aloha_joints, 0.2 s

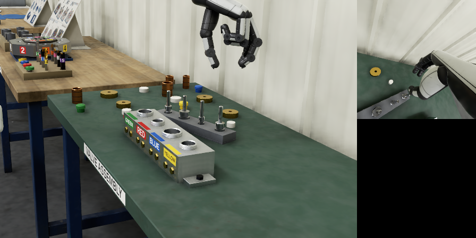R joints 39 25 88 -30 33 16, 609 -481 1044, -1 -11 -99, 65 -75 8, 47, tips 21 32 177, 34 101 178, 9 101 177, -14 57 94, -30 56 84. Torso joints 521. Base. Camera -371 -1202 1275, 71 64 -31, 68 -73 3
[0.685, 0.429, 1.536, -0.528, 0.574, 0.274, 0.35, 0.021, 0.032, 0.177, 0.034, 0.101, 0.178, 0.009, 0.101, 0.177, -0.014, 0.057, 0.094, -0.030, 0.056, 0.084, 0.521, 0.000, 0.000, 0.000]

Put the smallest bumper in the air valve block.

[0.661, 0.508, 1.396, -0.450, 0.684, 0.200, 0.35, 0.022, 0.032, 0.176, 0.034, 0.101, 0.178, 0.009, 0.101, 0.177, -0.014, 0.057, 0.094, -0.030, 0.056, 0.084, 0.521, 0.000, 0.000, 0.000]
